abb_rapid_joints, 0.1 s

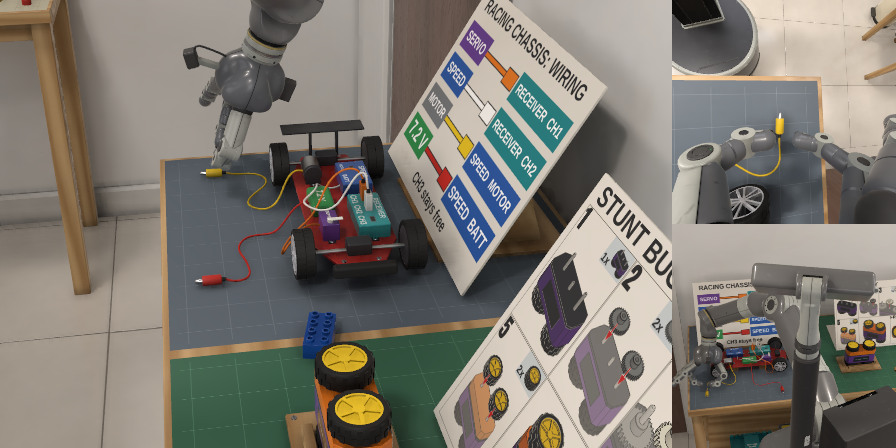R joints 11 66 35 70 -37 79 -73, 646 170 840, -31 26 -91, 39 91 12, 19, tips 0 -22 158, 30 124 157, 0 20 160, -30 124 157. Torso joints 774. Camera 191 -1081 1456, 40 77 -49, 89 -46 0
MoveAbsJ [11.1,65.7,34.8,70.4,-36.9,78.6,-73.0], vmax, fine, tool0;
g_MoveTo 19.4;
Set_thumb [0.0,-22.3,157.5];
Set_index [30.3,124.4,156.8];
Set_middle [0.0,20.4,160.0];
Set_ring [-30.3,124.4,157.0];
Set_torso [774.3];

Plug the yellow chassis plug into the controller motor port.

MoveAbsJ [11.0,66.5,34.6,70.0,-36.9,78.1,-72.9], vmax, fine, tool0;
g_MoveTo 20.1;
Set_thumb [0.0,-23.1,157.7];
Set_index [30.3,124.7,156.5];
Set_middle [0.0,20.5,160.1];
Set_ring [-30.3,124.7,156.7];
